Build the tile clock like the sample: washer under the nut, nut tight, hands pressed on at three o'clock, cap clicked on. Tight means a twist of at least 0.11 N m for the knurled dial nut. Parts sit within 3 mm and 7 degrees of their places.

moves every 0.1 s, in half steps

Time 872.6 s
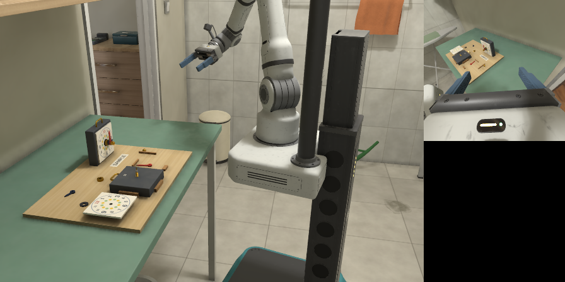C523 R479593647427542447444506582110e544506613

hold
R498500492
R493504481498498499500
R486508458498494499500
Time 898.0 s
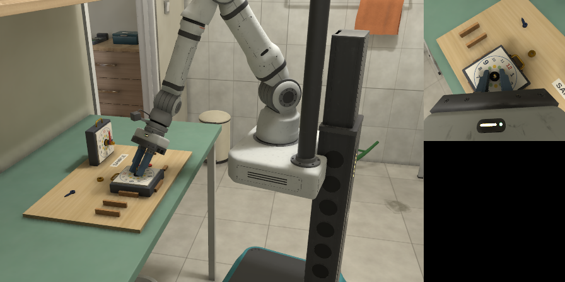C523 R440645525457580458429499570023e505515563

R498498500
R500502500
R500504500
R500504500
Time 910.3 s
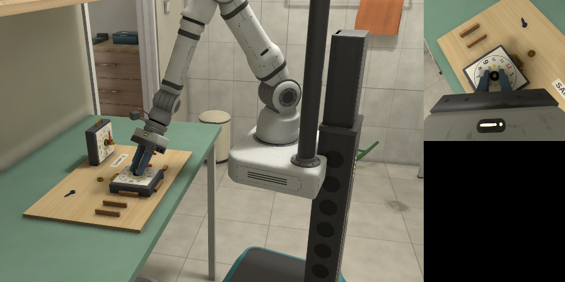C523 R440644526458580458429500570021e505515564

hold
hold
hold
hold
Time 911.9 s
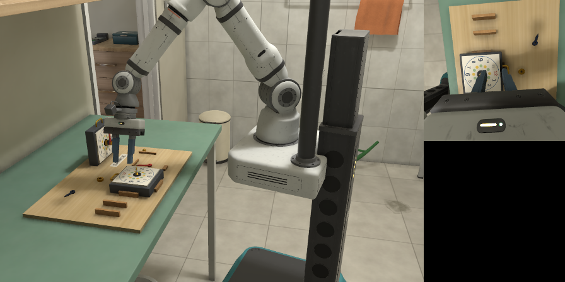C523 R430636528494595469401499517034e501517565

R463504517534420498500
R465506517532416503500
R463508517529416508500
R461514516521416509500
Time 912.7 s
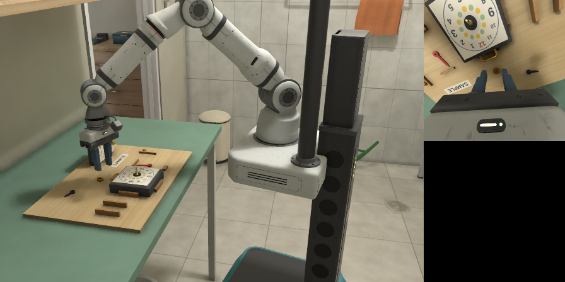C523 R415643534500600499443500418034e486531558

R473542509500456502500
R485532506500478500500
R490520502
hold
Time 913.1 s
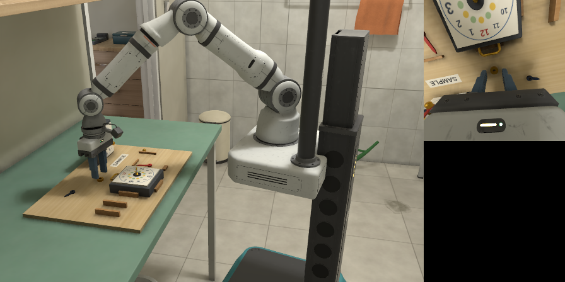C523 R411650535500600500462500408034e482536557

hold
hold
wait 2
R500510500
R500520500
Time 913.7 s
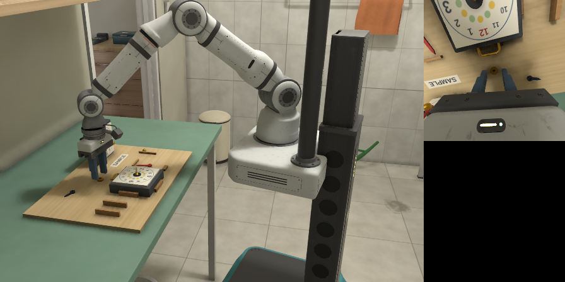C523 R411651535499600500461500408034e481536557

R500524500
R500516500
R500508500
hold
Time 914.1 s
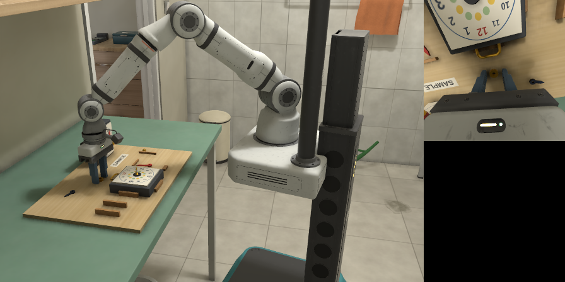C523 R411655535500600500461500408034e480538557

hold
hold
R500500500500500500466
hold
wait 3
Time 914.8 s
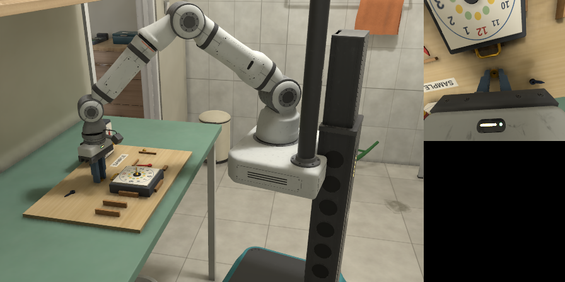C523 R410655535500600500461500408018e480538557

hold
R502492500
R506480499
R514464497500484500500
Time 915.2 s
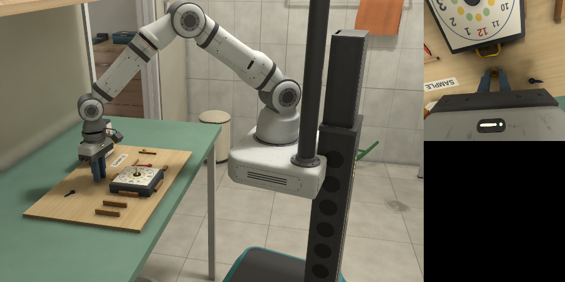C523 R411653535500600500461500408018e481537557

R519450495500456500500
R525444492500430500500
R531450491500414500500
R535460490500406500500
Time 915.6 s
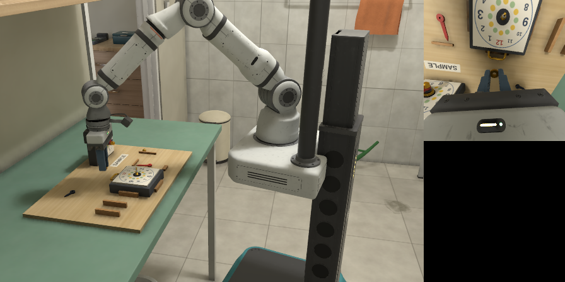C523 R416643534499600500504500400018e488530558

R536468489500404500500
R540474488500404500500
R542482488500404500500
R544490487500404498500
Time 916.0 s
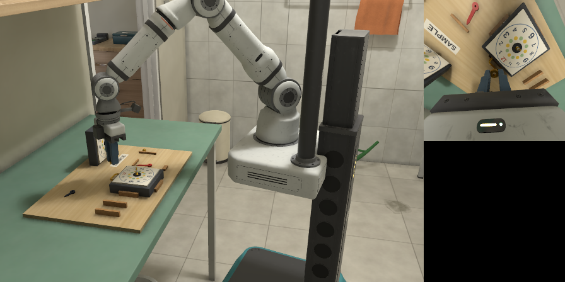C523 R424637531499600499567500426018e495524558

R546496487500404498500
R550498486500408500500
R553500483500414500500
R550502484500434500500
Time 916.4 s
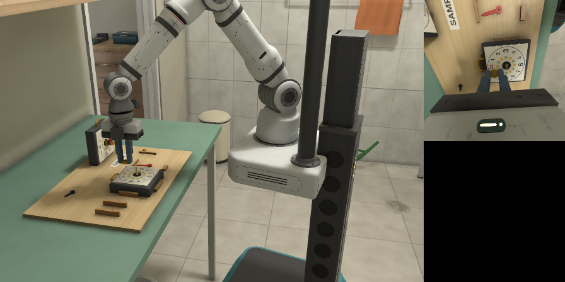C523 R434637528499600499598501482018e501519557

R542506488500462500500
R529506493500484500500
R516506496500494500500
hold
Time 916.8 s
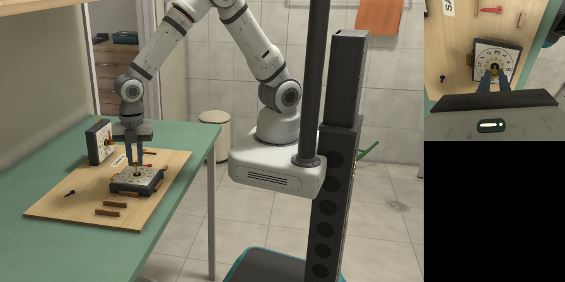C523 R441638527499600499600501500018e504518556

R502502500
hold
R500500500
hold
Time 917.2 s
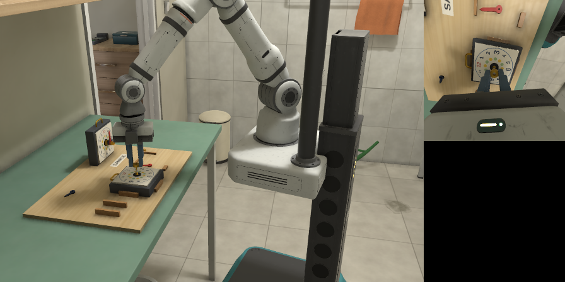C523 R441638527499600499600501500018e504518556

hold
R500502502
R500506502
R500514502
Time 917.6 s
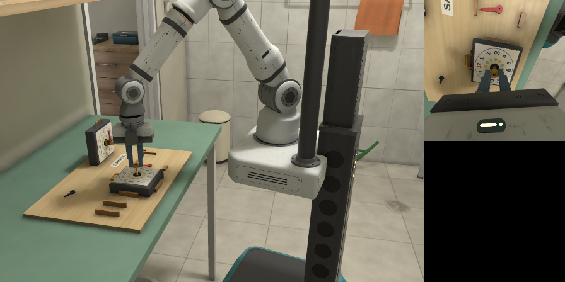C523 R441639527499600499600501500018e503518556

R500518500500502500500
R500520500500514500500
R500516500500526500500
R500512500500532500500
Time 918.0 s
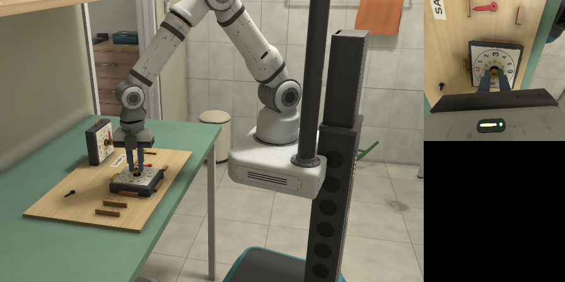C523 R441643527499600499599501488018e501519555

R500508500500528500500
R500506500500506500500
R500504500500482500500
R500504500500470500500
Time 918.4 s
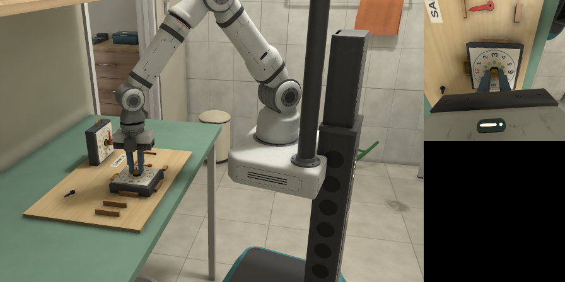C523 R441644527499600499599501488018e500520555

R500504500500468500500
R500502500500480500500
R500500500500492500500
hold
hold
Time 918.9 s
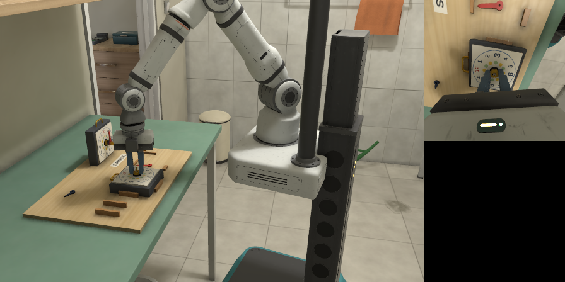C523 R441645527499600499600501499018e500520554

R500500500500498500516
hold
hold
R500500500
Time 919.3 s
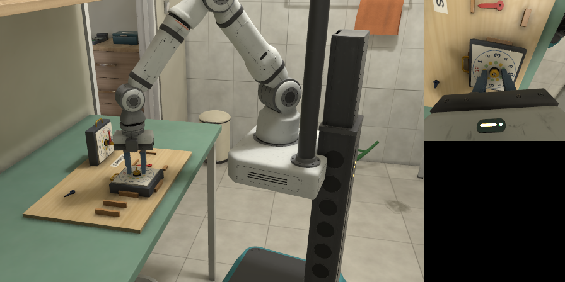C523 R441645527500600499600500500034e500520554

hold
hold
R500500500500496500500
R500500500500488500500
R500498500500472500500
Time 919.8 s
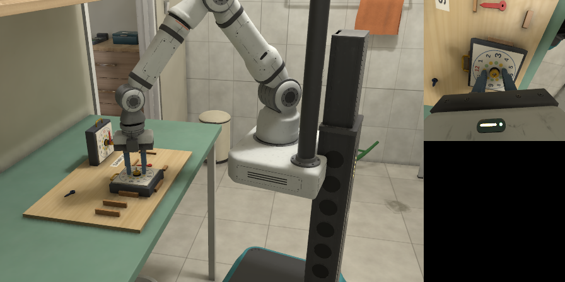C523 R441645527500600499600500506034e500520554

R500496500500456500500
R500496500500442500500
R500498500500436500500
R500498500500434500500
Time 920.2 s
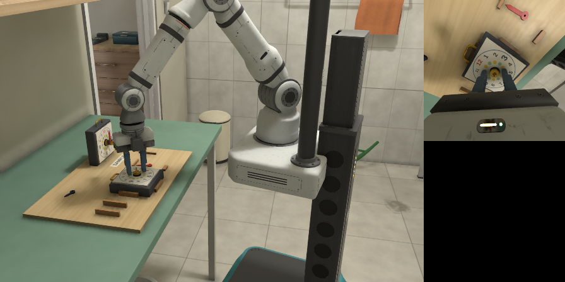C523 R441644527500600500589501546034e500520555

R500498498500434500500
R501498498500434500500
R502500500500434500500
R500500500500434500500
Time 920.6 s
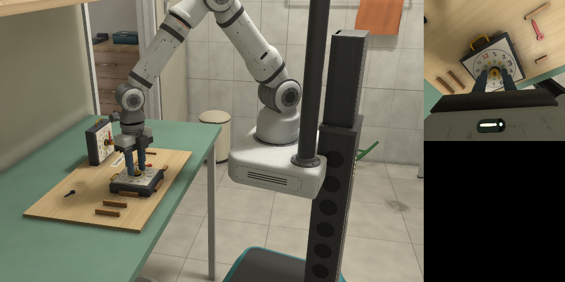C523 R441644526500600500558500582034e501520554

R500500500498434500500
R500500500498434500500
R500502500500434500500
R500502500500436500500
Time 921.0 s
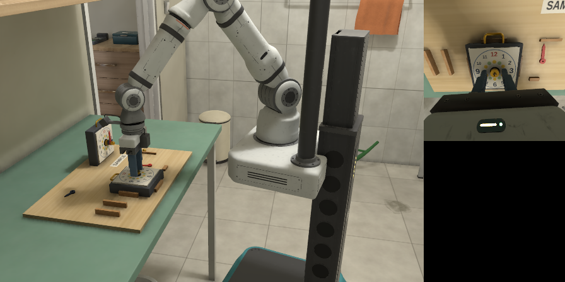C523 R441644526500600499514501599034e500520554

R500502500500438500500
R500500500500448500500
R502502500500462500500
R501502498500478500500
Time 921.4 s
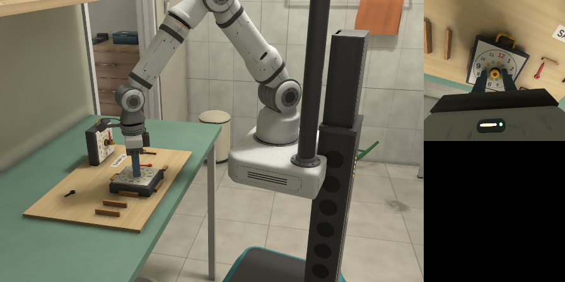C523 R441645526500600499481500598034e500520554

R500500500
hold
hold
hold
R500500500500500500466
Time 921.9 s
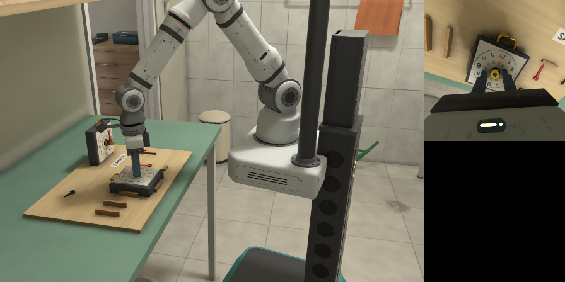C523 R441645526500600499479500598034e500520554

R500502502
hold
R500502502500506500500
R500500500500530500500
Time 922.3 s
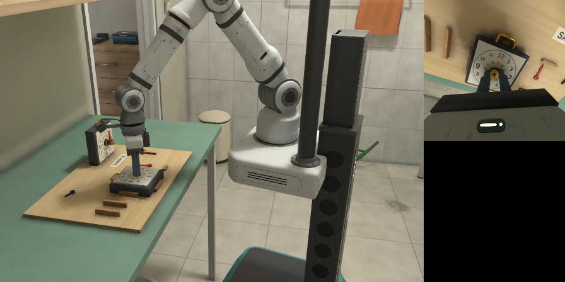C523 R441645527500600500482500598019e500521554

R500500500500560500500
R500500500500588500500
R500500500500604500500
R500500500500612500500
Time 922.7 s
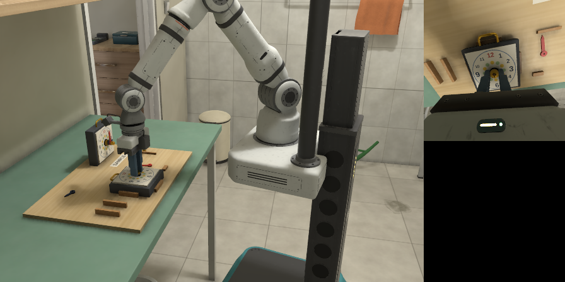C523 R441645527500600499536501593019e500521554

R500500500500614500500
R500500500500616500500
R500500500500616500500
R500500500500614500500
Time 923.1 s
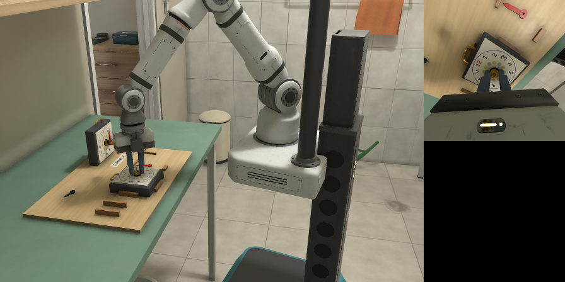C523 R441645527499600499596501528019e500520554

R500500500500614500500
R500500500500614500500
R500500500500616500500
R500500500500616500500
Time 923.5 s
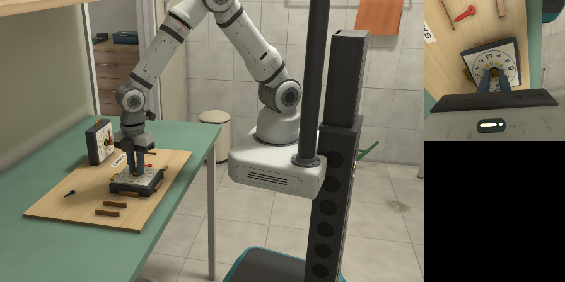C523 R441645527499600499591500458019e500520554

R500500500500614498500
R500500500500614498500
R500500500500616500500
R500500500500616500500
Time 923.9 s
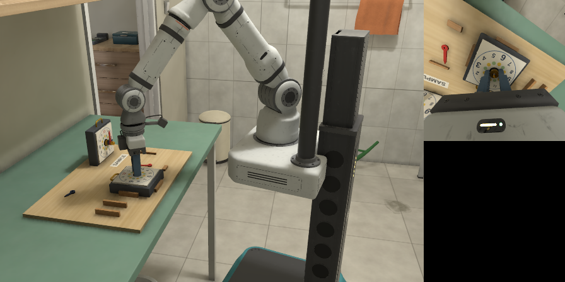C523 R441645527499600499521500402019e500520554

R500500500500614500500
R500500500500614500500
R500500500500616500500
R500500500500616498500
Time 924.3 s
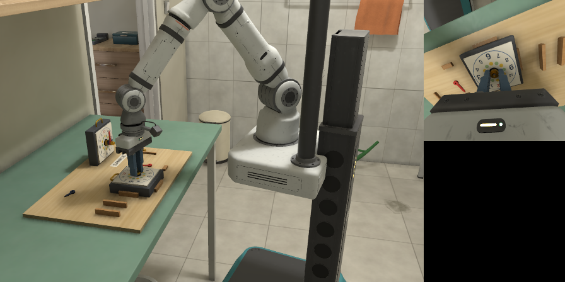C523 R441645527499600499442499418019e500520554

R500500500500614498500
R500500500500614500500
R500500500502616500500
R500500500502616500500
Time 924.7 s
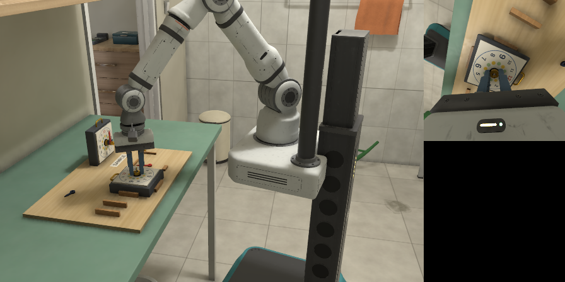C523 R441645527500600499401500487019e500521554

R500500500500614500500
R500500500500614500500
R500500500500612500500
R500500500500600500500
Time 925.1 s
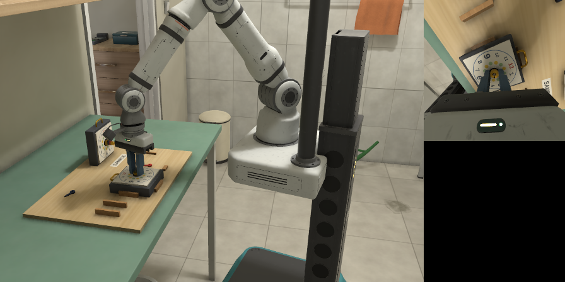C523 R441645527499600499416500554019e500521554

R500500500500580500500
R500500500500546500500
R500500500500518500500
hold
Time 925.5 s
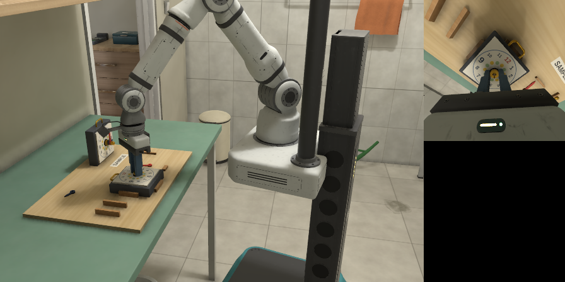C523 R441645527499600499442500582019e500521554

hold
R500500500500500500511
hold
hold
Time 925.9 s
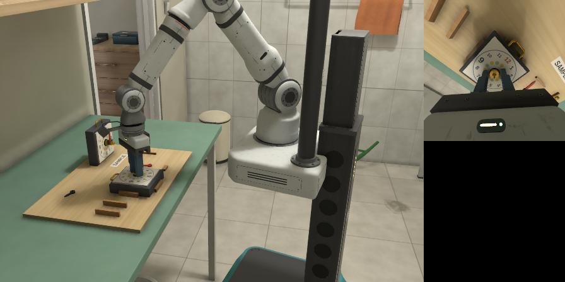C523 R441645527499600499442500582030e500521554

R500498500
R500498500500494500500
R500498500500470500500
R500500500500440500500
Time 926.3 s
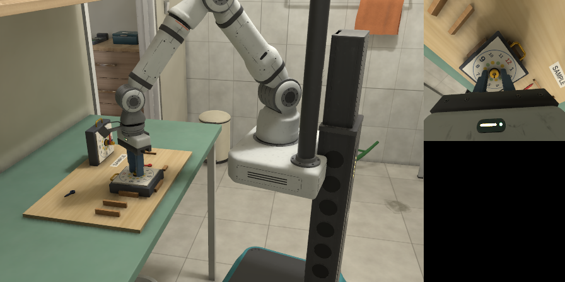C523 R441645527499600499431500573030e500520554

R500500500500412500500
R500500500500394500500
R500500500500386500500
R500500500500386500500
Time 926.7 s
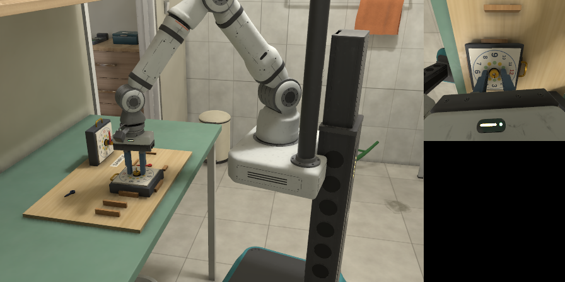C523 R441645527499600500400500506030e500521554

R500500500500386500500
R500500500500384500500
R500500500500384500500
R500500500500384500500
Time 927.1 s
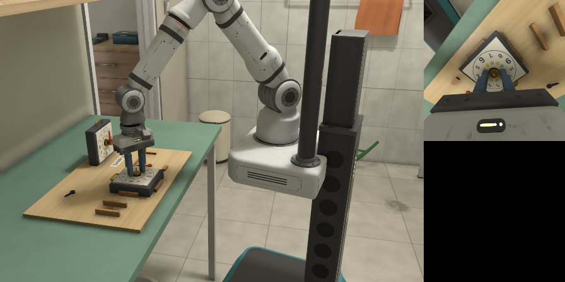C523 R441645527499600500427499431030e500521554

R502498500500384500500
R502498500500384500500
R500500500500386500500
R500500500500386498500
